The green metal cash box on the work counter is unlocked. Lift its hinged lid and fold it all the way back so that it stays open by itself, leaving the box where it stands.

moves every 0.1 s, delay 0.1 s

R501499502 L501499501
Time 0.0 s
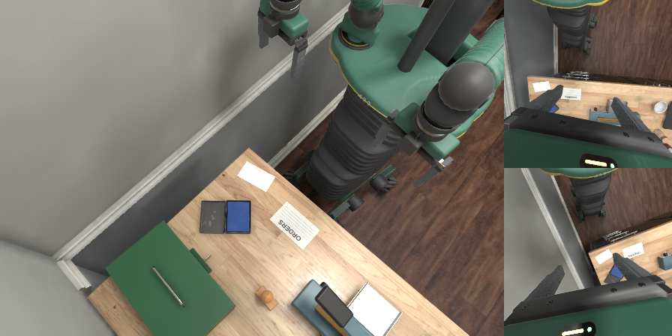C566 R513672403500600500562500421110e560643452 L576675334500600500561500421110e627636386

B503502501
B510507503
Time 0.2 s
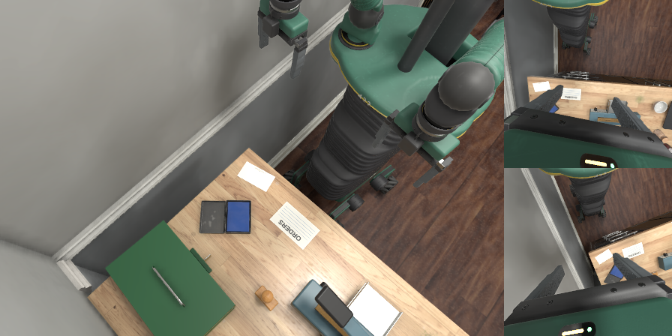C566 R513672403500600500562500422110e560643452 L576675334500600500562500421110e627636385

L500499500 B519513506
B528519509
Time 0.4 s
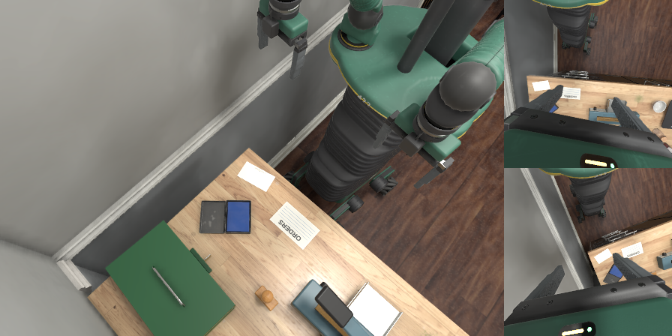C566 R512672400500600499563499422110e558643447 L575674331500600499562500422110e626636381

B537525511
B544531513
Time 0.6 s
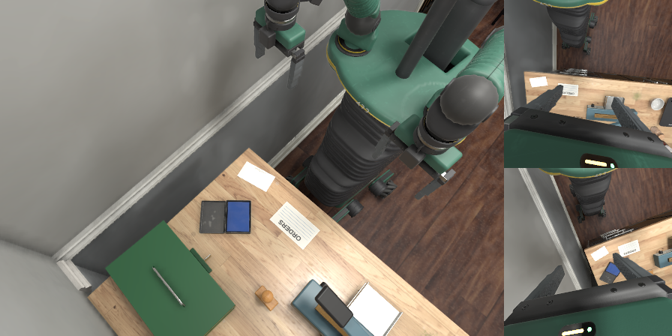C566 R509672388500600499564499423110e555643436 L574675320500600500563500423110e624636371

B549534515
B552536516
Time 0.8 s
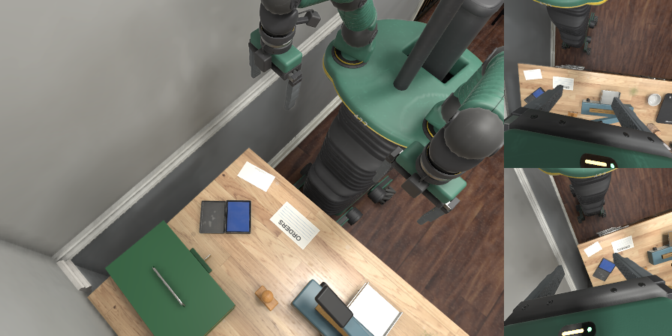C566 R507673372500600500566500425110e552643422 L573675305500600500565500424110e622636359

B553537517
B553536517
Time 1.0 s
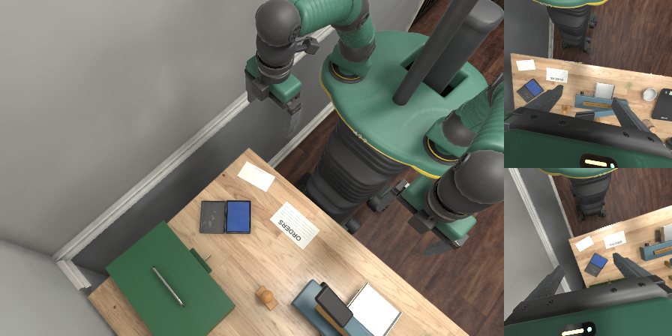C566 R505672354500600500568500426110e549643407 L573675290500600500567500426110e621636345

B551534516
B547532514
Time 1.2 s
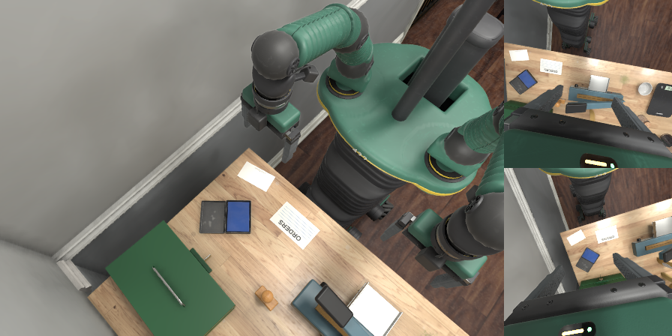C566 R504672338500600500569500428110e546643392 L573675275500600500569500428110e619636332

B541529513
B534524511
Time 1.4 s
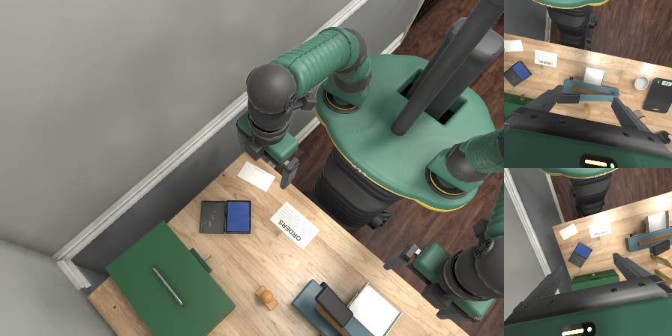C566 R502673324500600500571500429110e544643379 L573676262500600501570500429110e619636321

B526518508
B517511505
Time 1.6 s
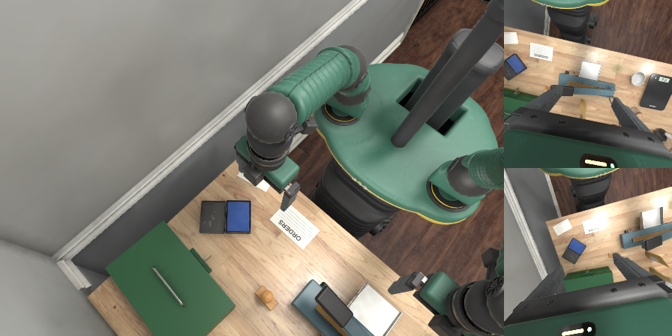C566 R503672315500600501572500430110e543642371 L574676254500600501571501430110e618635314

B507505502
hold
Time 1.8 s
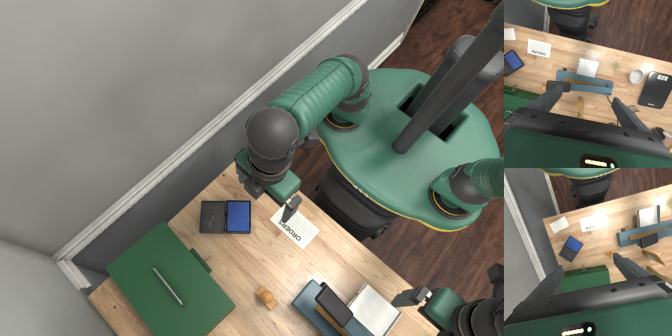C566 R502672312500600501572500431110e542642369 L574676252500600501572501430110e618635312

hold
hold
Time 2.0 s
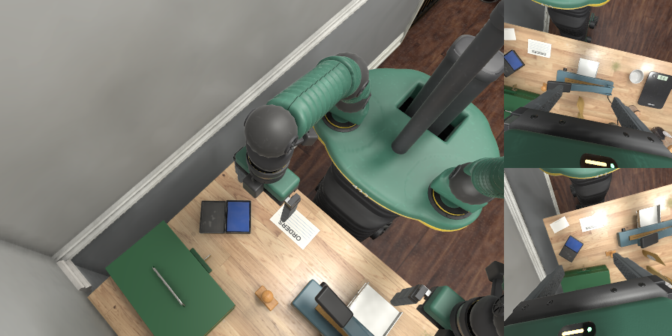C566 R502672314500600500572500431110e542642369 L574675254500600500572500430110e618635312

R501500499
hold
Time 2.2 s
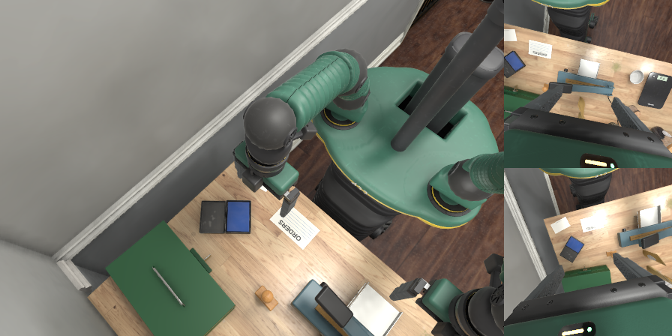C566 R502672315500600500572500431110e542643369 L574675254500600500572500430110e618636312

hold
hold
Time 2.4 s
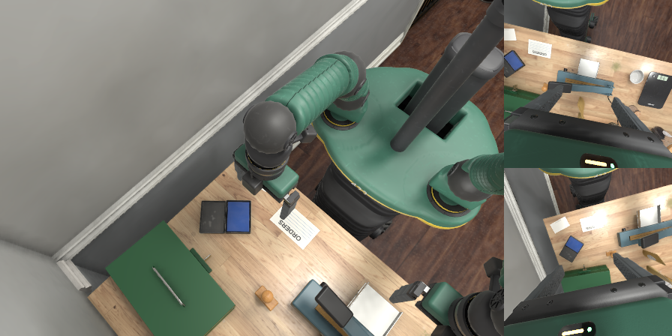C566 R502672313500600500572500431110e542643368 L574676253500600500572500430110e618636311

hold
hold
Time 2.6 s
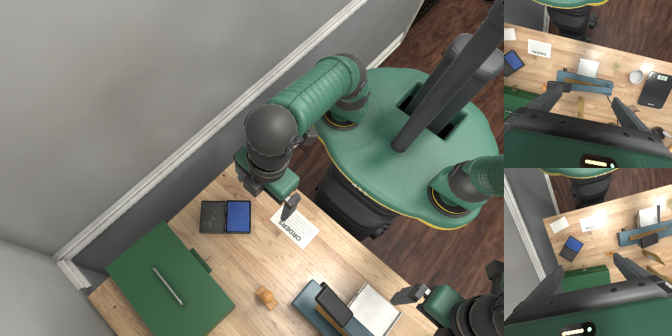C566 R502672313500600500572500431110e542643368 L574675253500600500572500430110e618636311

hold
R497503502499501501460
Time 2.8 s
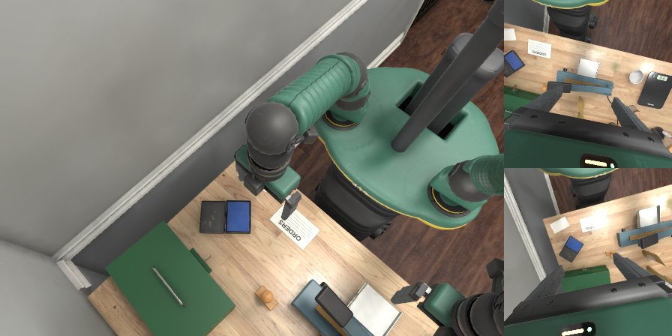C566 R502672314500600500572500431110e542643369 L574675253500600500572500430110e618636312

R495509502497502501460
R491518503494502503460
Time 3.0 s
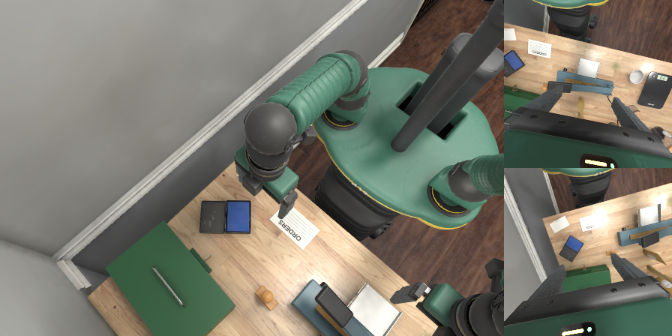C566 R501674314500600498571499430087e544641371 L574675253500600500572500430110e618636312

R487526504492503505460
R483537505489504508460
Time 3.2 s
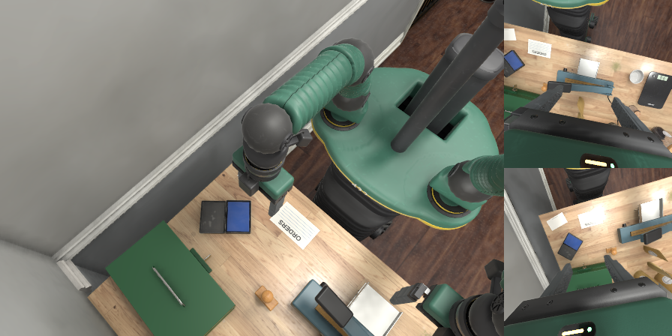C566 R498680314496600493570498428058e547637377 L574675253500600500572500430110e618636312

R481546504487504510474
R481550503487504511500
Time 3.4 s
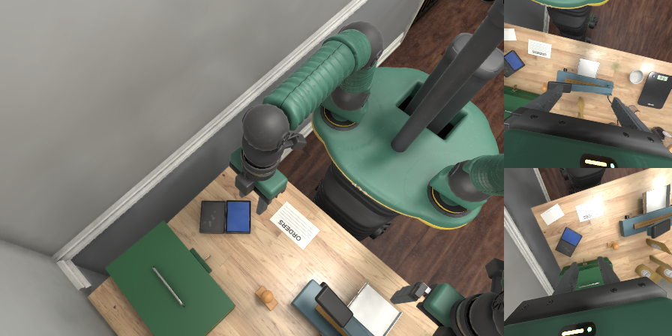C566 R494690314489598484568496427032e552633384 L574675253500600500572500430110e618636311

R482551502487503512500
R483551500487502513500
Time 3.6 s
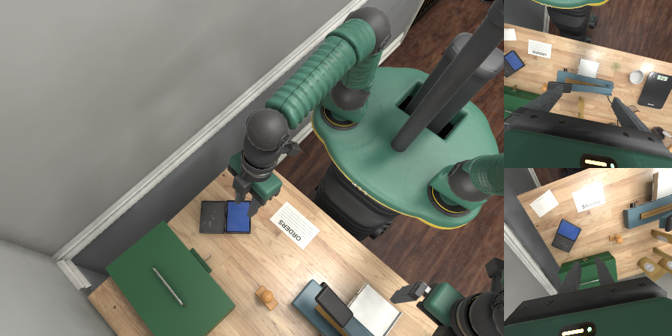C566 R490701315481595476566494425032e555631390 L574675254500600500572500430110e618636311

R484551498487502513500
R485551496487502513500
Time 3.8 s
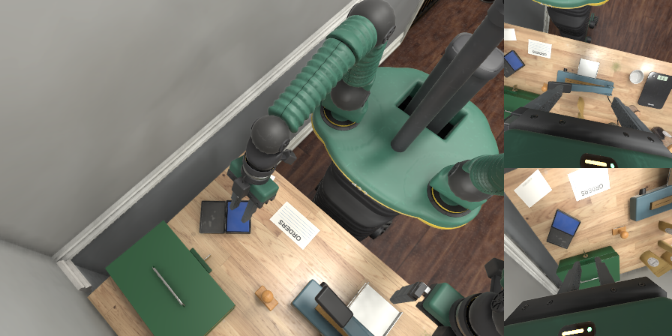C566 R487712314472591468566494425032e556631392 L574675253500600500572500430110e618636311

R485552495487501514500
R485551493488500514500
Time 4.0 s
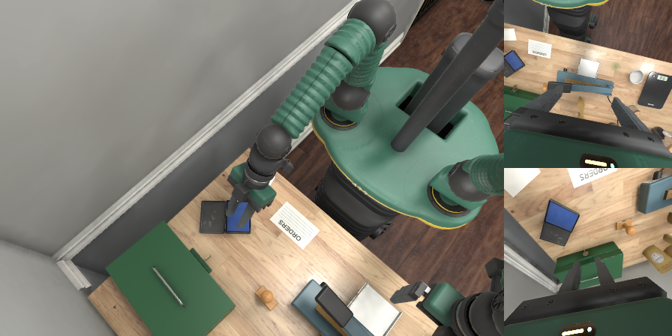C566 R484723313464584460566493425032e556631391 L574675254500600500572500430110e618636311

R484550491488500514500
R483549489489500514500
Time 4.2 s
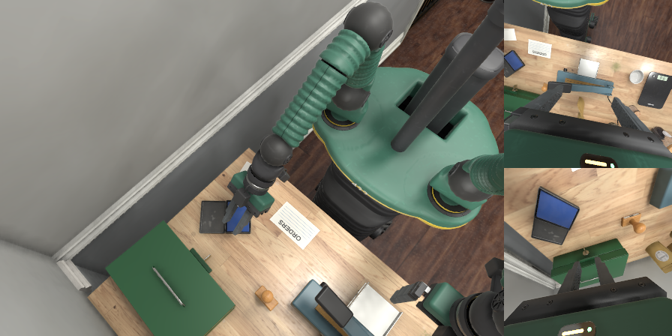C566 R480734311456577454566493426032e552633387 L574675254500600500572500430110e618636311

R482547489490499514500
R480543490492499514500
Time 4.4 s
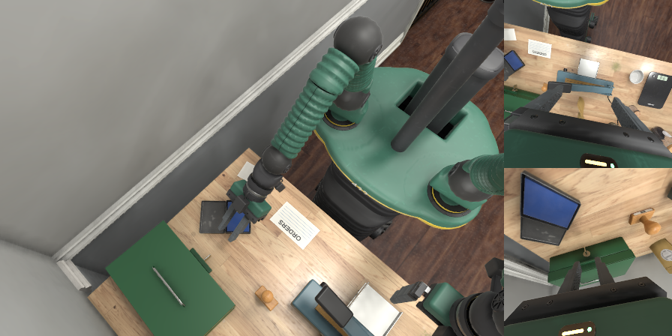C566 R476745308449569448567495426032e546637379 L574675253500600500572500430110e618636311

R480537492494500513500
R484527493495501511500
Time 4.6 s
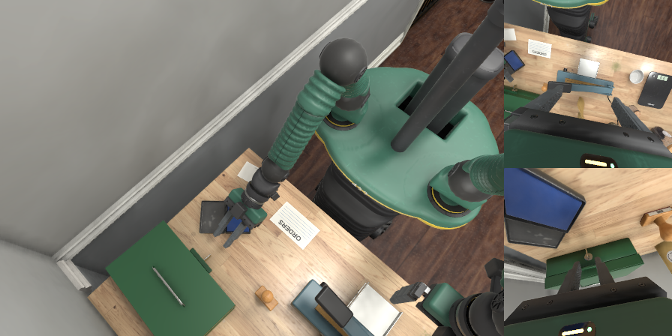C566 R472753306443562446568498426032e540643370 L574675253500600500572500430110e618636312

R490518494497500508500
R495509497
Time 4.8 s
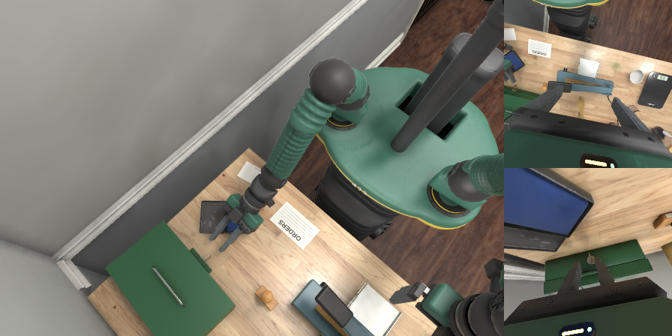C566 R469757305440557444568500426032e537648365 L574675253500600500572500430110e618636312

R499502500499500501500
hold
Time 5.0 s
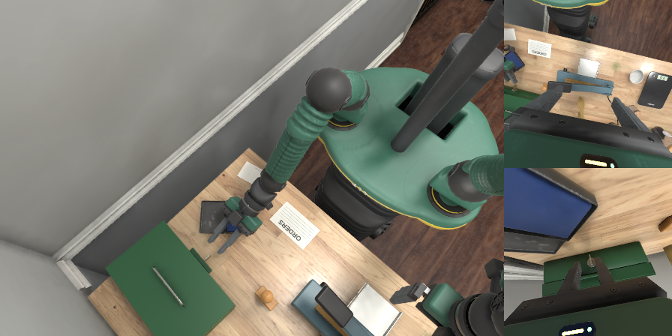C566 R469758304439556444568500426032e536649364 L574675253500600500572500430110e618636312

hold
hold
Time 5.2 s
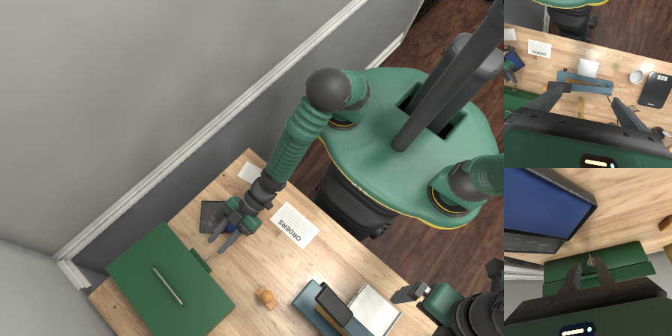C566 R469758304439556444568500426032e536649364 L574675253500600500572500430110e618636312

hold
R500498501
R501497501
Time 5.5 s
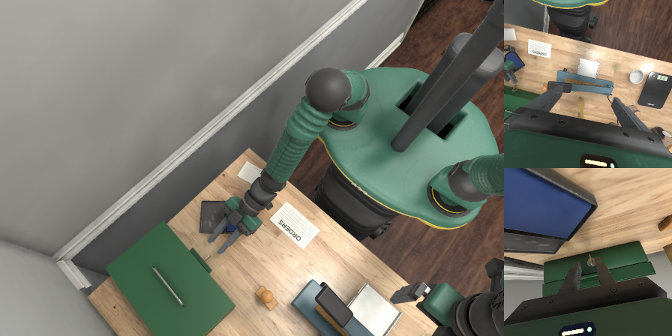C566 R469758304439556444568500426032e536649364 L574675253500600500572500430110e618636312

hold
hold
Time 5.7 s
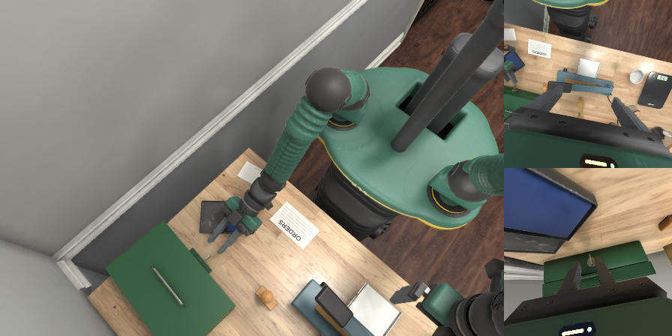C566 R469758304439556444568500426032e536648364 L574675253500600500572500430110e618636312

hold
R498501497500500501492
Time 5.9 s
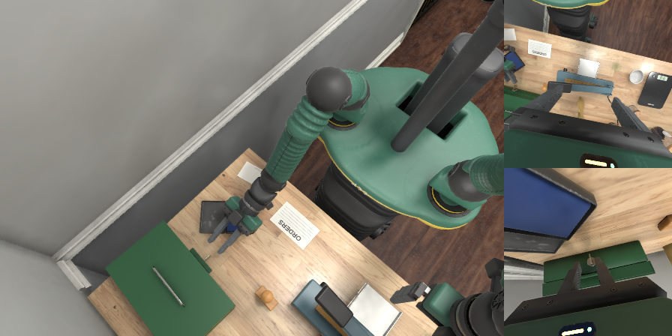C566 R469758304439556444568500426032e536648364 L574675253500600500572500430110e618636312

R496503492
R493505488
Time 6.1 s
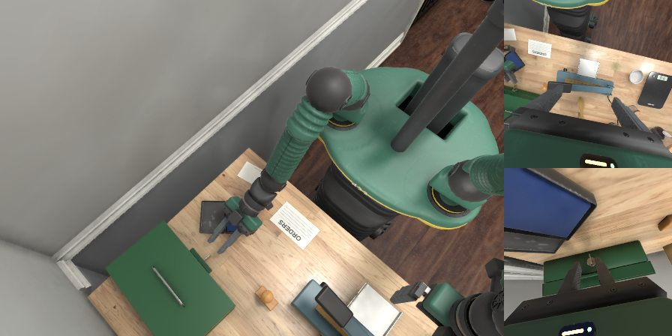C566 R468759303439556444568500426024e535650362 L574675253500600500572500430110e618636312

R491507487
R490508489500499500500
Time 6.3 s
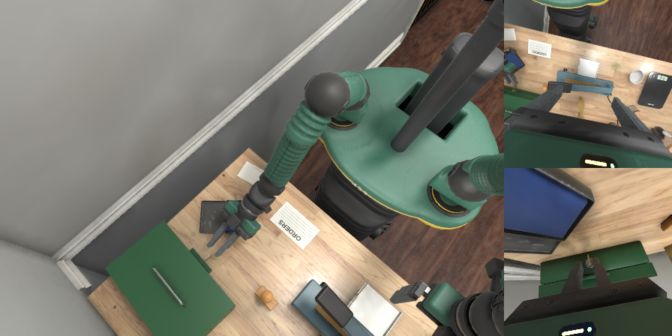C566 R467760300439556444568500426024e534652360 L574675253500600500572500430110e618636312

R491508491
R493505495
